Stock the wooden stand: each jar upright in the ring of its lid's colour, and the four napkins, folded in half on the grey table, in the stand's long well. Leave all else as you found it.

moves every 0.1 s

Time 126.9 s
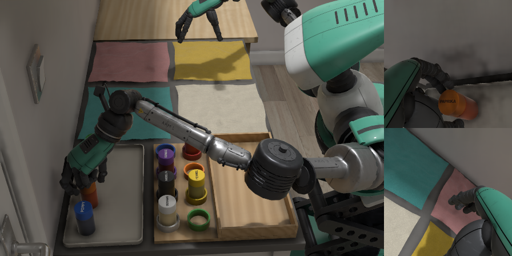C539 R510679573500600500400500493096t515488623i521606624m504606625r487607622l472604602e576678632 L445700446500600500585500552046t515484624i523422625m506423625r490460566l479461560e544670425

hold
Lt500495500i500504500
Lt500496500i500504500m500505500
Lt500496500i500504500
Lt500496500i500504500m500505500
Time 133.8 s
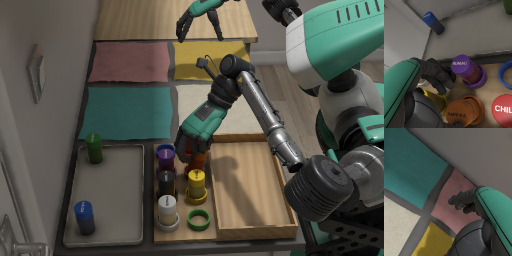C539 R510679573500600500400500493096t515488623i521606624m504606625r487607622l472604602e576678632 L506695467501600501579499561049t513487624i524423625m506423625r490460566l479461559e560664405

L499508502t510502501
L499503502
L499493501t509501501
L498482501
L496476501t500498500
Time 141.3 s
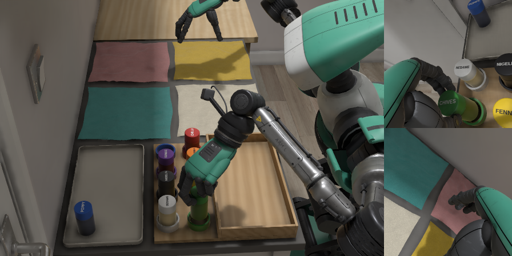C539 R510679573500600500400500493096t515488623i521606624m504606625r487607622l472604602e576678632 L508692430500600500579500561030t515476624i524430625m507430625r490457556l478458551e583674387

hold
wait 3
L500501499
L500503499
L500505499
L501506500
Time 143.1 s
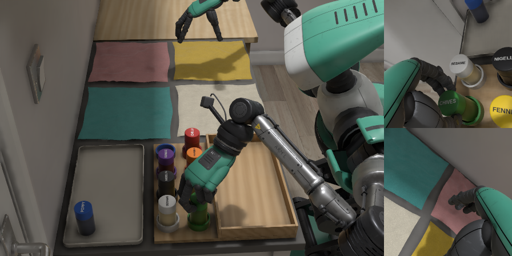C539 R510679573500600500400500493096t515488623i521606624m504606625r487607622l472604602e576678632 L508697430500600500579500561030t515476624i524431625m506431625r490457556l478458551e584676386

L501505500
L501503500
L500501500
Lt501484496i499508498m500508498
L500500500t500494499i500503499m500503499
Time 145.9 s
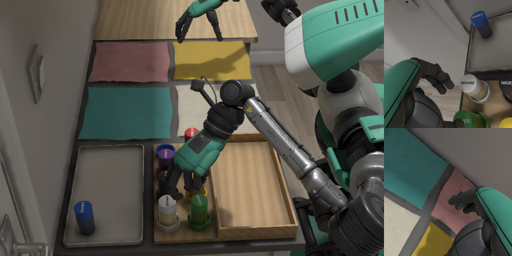C539 R510679573500600501400500493096t515488623i521606624m504606625r487607622l472604602e576678632 L501685430500600500580500560047t515484624i524422625m507422625r490460566l478461559e578670390

L459501498499503500500
L454502497499503500500e477493516
L452502497500503501500e476493518
L451501497500503501500e476494520
L452501497500503501500
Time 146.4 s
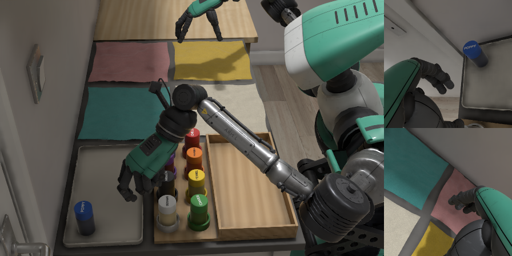C539 R510679573500600501400500493096t515488623i521606624m504606625r487607622l472604602e576678632 L477686428501600500583499555047t515484624i524422625m507422625r490460566l478461559e565667399

L452502497500503501500
L452502498500503502500
L455502498499503502500
L461502498499503501500
L470505498
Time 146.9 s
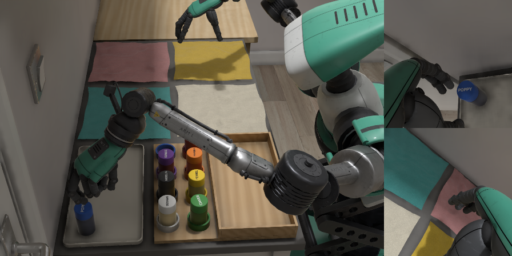C539 R510679573500600501400500493096t515488623i521606624m504606625r487607622l472604602e576678632 L453687427501600500586499550047t515484624i524422625m507422625r490460566l478461559e551667414

L479510499500501501500
L488516499
L495520499e502506495
L499520499
L500516500
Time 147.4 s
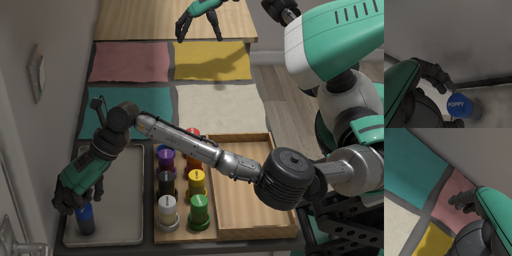C539 R510679573500600501400500493096t515488623i521606624m504606625r487607622l472604602e576678632 L446695427500600500587500550047t515484624i524422625m507422625r490460566l478461559e548670417

L500513500
L500510500
hold
L501501500
hold
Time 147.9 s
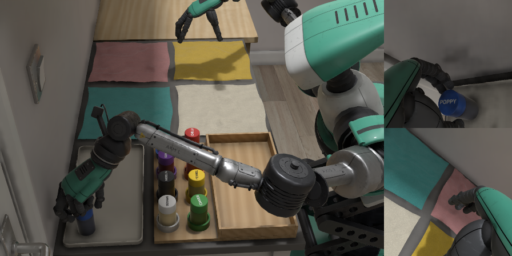C539 R510679573500600500400500493096t515488623i521606624m504606625r487607622l472604602e576678632 L446700427500600500587500550047t515484624i524422625m507422625r490460566l478461559e548672416

Lt500495500i500505500m500505500
hold
Lt500495500i500505500
Lt500496500i500505500m500505500
Lt500496500i500505500
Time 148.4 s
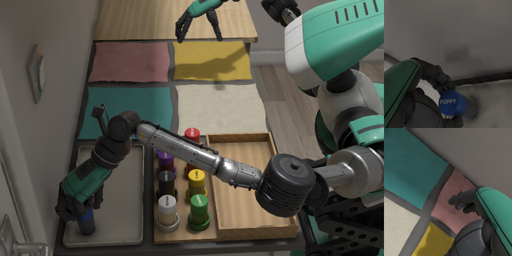C539 R510679573500600500400500493096t515488623i521606624m504606625r487607622l472604602e576678632 L446700427500600500587500550036t515479624i524428625m507428625r490460566l478461559e548672415

Lt500496500i500505500m500505500
Lt500499500i500501500m499500500
Lt501491498i500503499m499503499r500500499
Lt501483496i499507498m499506498r500500497l501499498
Lt502478494i499511498m500510497l501499497
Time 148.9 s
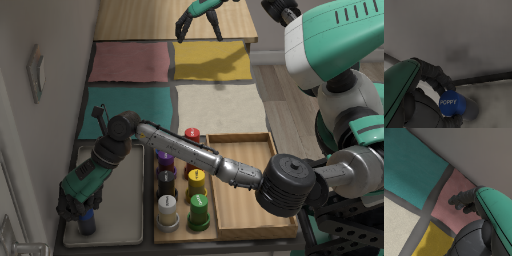C539 R510679573500600500400500493096t515488623i521606624m504606625r487607622l472604602e576678632 L446700427500600500587500550031t515476624i524430625m506430625r490460565l479461559e548672416

Li499511497r500500497
Lt502479494i498512497m500511496r500500497l501500497
Li498512497r500500497
Lr500500497l500500498
Lm500510497r500500497l500500498
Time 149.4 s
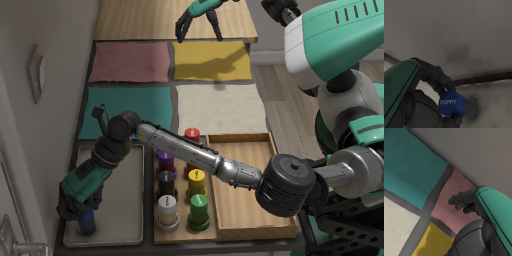C539 R510679573500600500400500493096t515488623i521606624m504606625r487607622l472604602e576678632 L446700427500600500587500550030t515476624i524431625m506431625r491460560l479461555e548672415

L500497500
L501493500r500499498l500499498
L502487501
L503480503
L504479508r499499499l500499499
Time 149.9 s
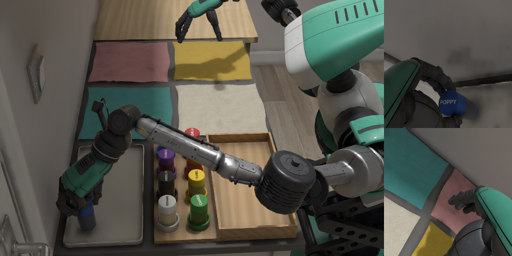C539 R510679573500600501400500493096t515488623i521606624m504606625r487607622l472604602e576678632 L447695427500600500587500550030t515476624i524431625m506431625r491459558l479460552e548670417

L507483516
L511489524
L514492533r500499499l500499499e502493500
L517494540e504492502
L519494544e501491505
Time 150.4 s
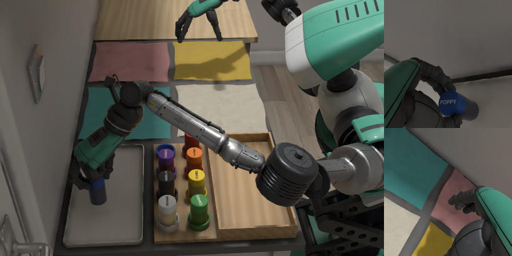C539 R510679573500600501400500493096t515488623i521606624m504606625r487607622l472604602e576678632 L453689441500600500587500550030t515476624i524431625m506431625r490458556l478458551e549666418

L519496546e498495508
L519492546e498491511
L520494546
L519494546
L520495545
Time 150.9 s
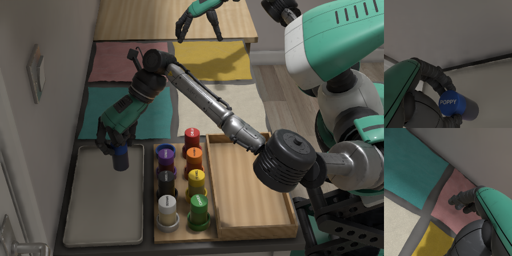C539 R510679573500600501400500493096t515488623i521606624m504606625r487607622l472604602e576678632 L463687466500600500587500550030t515476624i524431625m506431625r490458556l478458551e547663424

L523495544
L527495538500501500500e500492510
L532497529500502500500e504492501
L534499519500502500500e506494494
L533501512501502499500e507497489
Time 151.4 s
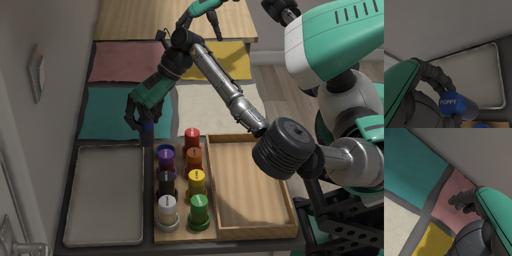C539 R510679573500600500400500493096t515488623i521606624m504606625r487607622l472604602e576678632 L478686484499600499588501548030t515476624i524431625m506431625r490458556l478458551e548659427

L528505507501502499500
L520511504
L512514502
L505513500
L501508500
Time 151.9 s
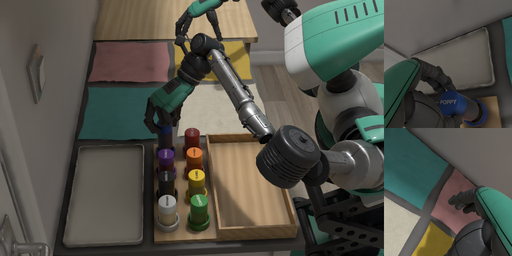C539 R510679573500600500400500493096t515488623i521606624m504606625r487607622l472604602e576678632 L488691486500600500588500547030t515476624i524431625m506431625r490458556l478458551e549661423

L500503500
hold
hold
L501500500
L501501499
L501503499
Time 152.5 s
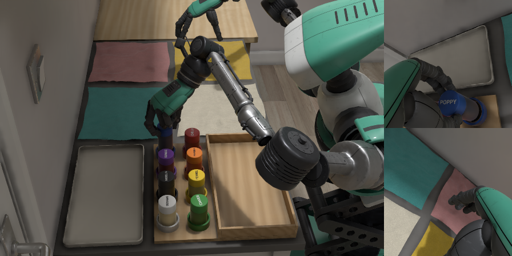C539 R510679573500600500400500493096t515488623i521606624m504606625r487607622l472604602e576678632 L488692486500600500589500547030t515476624i524431625m506431625r490458556l478458551e549661422

L500505499
L500506500
L500506500
L501505500
L501503500
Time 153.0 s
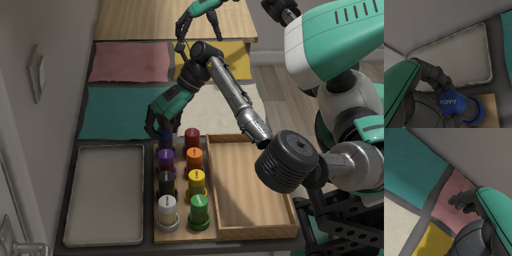C539 R510679573500600500400500493096t515488623i521606624m504606625r487607622l472604602e576678632 L488695486500600500589500547030t515476624i524431625m506431625r490458556l478458551e548662422

hold
hold
hold
L500501500
L500502500
L500504500
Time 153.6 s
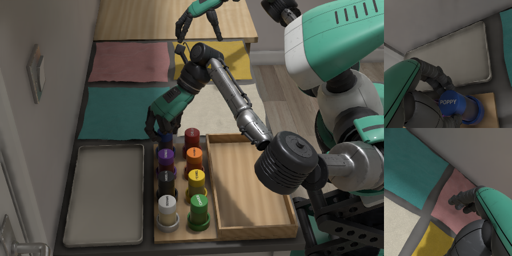C539 R510679573500600500400500493096t515488623i521606624m504606625r487607622l472604602e576678632 L488697486500600500589500547030t515476624i524431625m506431625r490458556l478458551e548663421

L501506499
L501506499
L500503500
hold
L500501500t501484496i499509498m500508497r500499500
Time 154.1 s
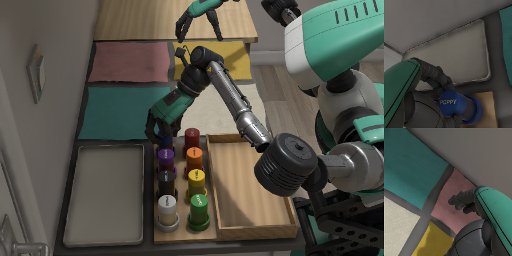C539 R510679573500600500400500493096t515488623i521606624m504606625r487607622l472604602e576678632 L488698486500600500588500547030t515476624i524431625m506431625r490458556l478458551e548664421

Lt500495499i500503499m500503499
Lt500501500i500499500m500499500r500501500
Lt500501500i500498500m500498500r500501500
Lt500501500i500498500m500498500
Lt500502500i500497500m500498500
Lt500505500i500495500m500495500r500500501l500501501
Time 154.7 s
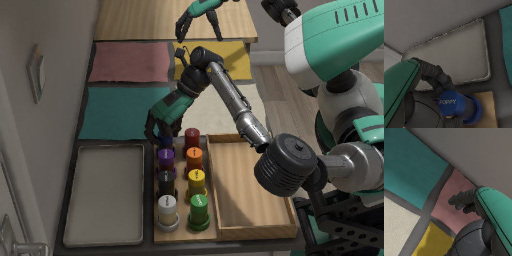C539 R510679573500600500400500493096t515488623i521606624m504606625r487607622l472604602e576678632 L488699486500600500588500547036t515479624i524428625m506428625r490458556l478458551e548664421

Lt500506500i500495500m500494500r500502503
Lt500504500r500501506l501502505
Lr500501504l500501503
Lr500500503l501501506
Lr500500502
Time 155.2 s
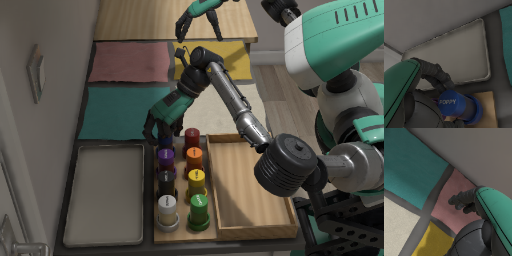C539 R510679573500600500400500493096t515488623i521606624m504606625r487607622l472604602e576678632 L488699486500600500588500547046t515484624i524423625m506422625r490460561l478460555e548664421

Ll501501504
Lr500500502l500500502
Lr500500502l500500501
Lr500500502
Rr500499500 Lr500500502
Ri501500500m501500500r500480501l501492504
Ri502500500m502500500r501448487l503463506
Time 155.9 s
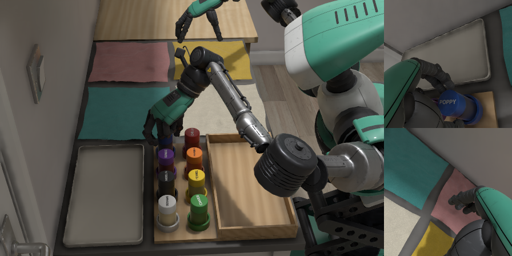C539 R510679573500600500400500493096t515488623i521606624m504606625r487606622l472604602e576678632 L488699486500600500588500547046t515484624i524423625m506422625r490460566l479461559e548664421

Rr502437457l507439486
Ri502500500r502457447l506445457
Rr502485460l504473453
Rr501498486l501496471
Rr500500498l500501493
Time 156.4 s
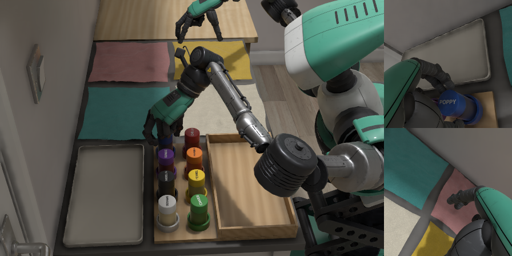C539 R510679573500600500400500493096t515488623i524605624m506606625r490540570l478538565e576678632 L488699486500600500588500547046t515484624i524423625m506422625r490460566l479461559e548664421

Rt500502501i500494501m500497500r500500497l501500497 L501499500
R498500499t500508501i500489501m500492500l500500498 L501496500
R495501499t500511501i500486501m500488500 L500491500
R491502498500499500500t500512501i500488500m500488500 L500483500e504490502
R487503497500498500500t500512500i500489500m500488500 L500476501
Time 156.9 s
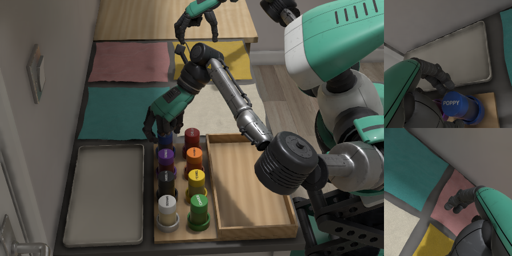C539 R507680572500600500400500492079t515499624i524591626m506595625r490540566l479539560e575678631 L488695486500600500589500546046t515484624i524423625m506422625r490460566l479461559e549662422

R482505495500498500500t500512500i500489500m500488500 L497475503
R476507494500498500500t500512500i500489500m500488500 L494480505500501500500
R471508493500497500500t500511500i500496500m501489500 L492488506500504500500t501495500i499502500m500502500r500500499
R468508493500497501500t500504500i500496500m501495500 L491495507500508501500t500499500i500501500m500501500r499500500
R467508492500497501500t500503500m500496500 L488500511500511501500t500496500i500502500m500502500
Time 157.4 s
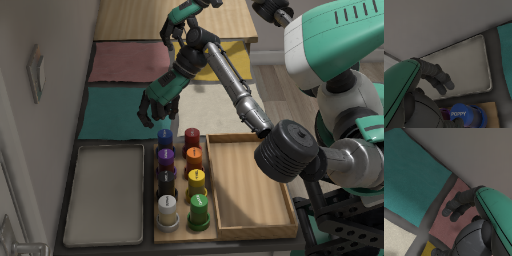C539 R494683569501600500401501487049t515515624i524579626m507578625r490540566l479539560e567677627 L485687488500600500591500541043t515482624i524424625m506424625r490460566l479461559e548659425

R466509492500496501500t500499500i500499500m500499500 L484502515500513500500t500501500i500499500m500500501r500500501
R465509492500496501500t500507499i500496499m500496499r500500499l500500499e482496488 L480503518500514500500m500500501
R465509492500497501500t500501500i500499500m500499500l501500500e482495487 L478504520500515500500i500499500m500499500
R466508492500497501500t500505500i500497500m500497500 L478504520500515501500
R467509492500496501500t500499500i500501500m500501500l500500501 L478504519500515501500
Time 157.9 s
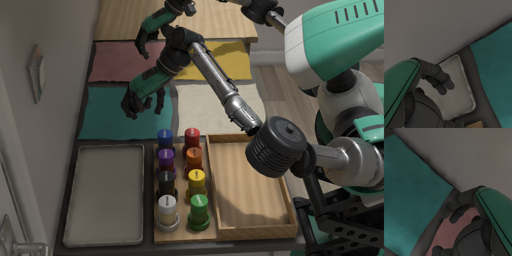C539 R476688565501600501402501481043t515518624i524575625m506575625r490540566l479539559e557675621 L474688498500600499599500516044t515482624i524424625m506423625r490460566l479461559e544662432

R467510492500496501500i500501500m500501500 L478504519501515501500
R469511493500496501500 L479504519501515500500
R475514494 L481505517500515500500
R480516495499498500500 L484506515500515501500
R485518496 L487508512501512501500
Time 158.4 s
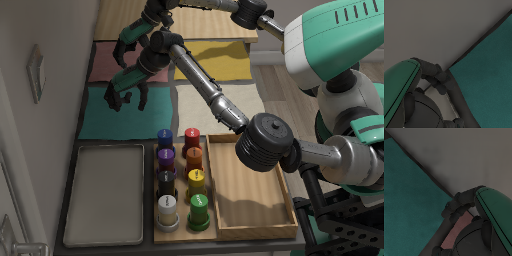C539 R461695561501600500403501475044t515517624i524576625m506576625r490540566l478539560e549677613 L463691507500600499599499488044t515482624i524424625m506423625r490460566l479461559e540667441

R488520496500500501500 L489512510501508501500
R492522498 L491520508500504501500e497506505
R495523498 L494527506500502500500
R497520499 L497528503
R498516499 L499527501
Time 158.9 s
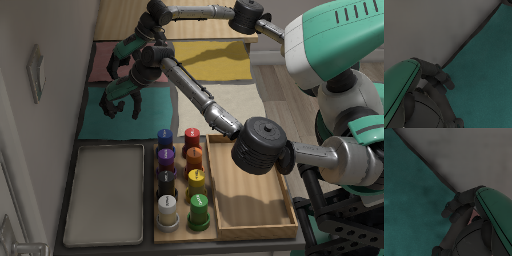C539 R456706560500600500403500475044t515517624i524576625m506576625r490540566l478539560e547681613 L459701511500600500598500480044t515482624i524424625m506423625r490460566l479461559e538672443

R499511499 L500520500
R500507500 L501512500
L501505500
hold
hold
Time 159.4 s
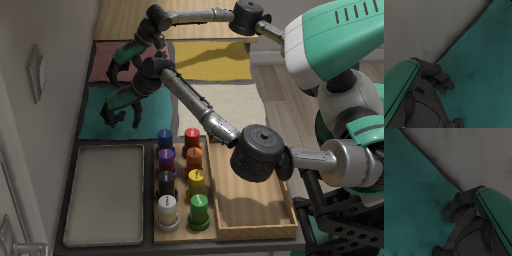C539 R456711560500600500403500475044t515517624i524576625m506576625r490540566l478539560e547682613 L459709511500600500598500480044t515482624i524424625m506423625r490460566l479461559e537675441

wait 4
R501498500
hold
hold
hold
R500501500 L500500500
R501502499 L500502500
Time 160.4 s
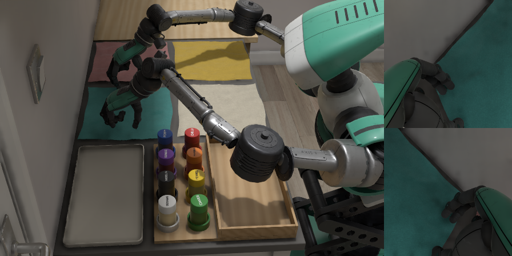C539 R456711559500600500403500475044t515517624i524576625m506576625r490540566l478539560e547682613 L459709511500600500598500480044t515482624i524424625m506423625r490460566l479461559e537675441

R501505499 L500505499
R501507499 L500507499
R501507499 L500507499
R501507499 L500506500
R501505500e501498501 L500505500
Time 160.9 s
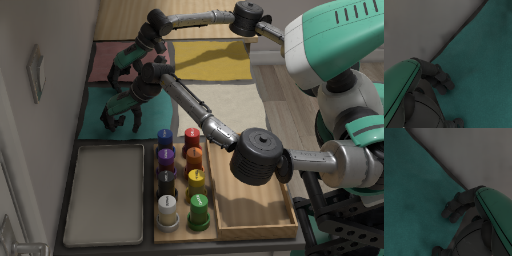C539 R456714559500600500403500475044t515517624i524576625m506576625r490540566l478539560e548683614 L459712511500600500598500480044t515482624i524424625m506423625r490460566l479461559e537676440

R501503500 L500503500
R501501500
R501500500
hold
hold
R500500500 L501500500
